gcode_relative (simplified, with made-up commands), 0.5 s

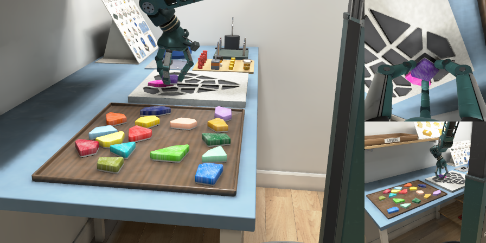R 412 -230 60, 9 -7 -99, 94 34 6, 47, tips 0 -31 152, 27 16 152, -28 16 152. Base. Camera 262 1184 395, 8 -94 -32, -100 -8 0

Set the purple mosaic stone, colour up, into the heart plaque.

G91 G1 X-0.5 Y-0.2 Z-19.9 A0.0 B0.0 C0.0 S32.2
M100 (index) -1.0 0.0 0.1
M100 (middle) -0.9 0.0 -0.3
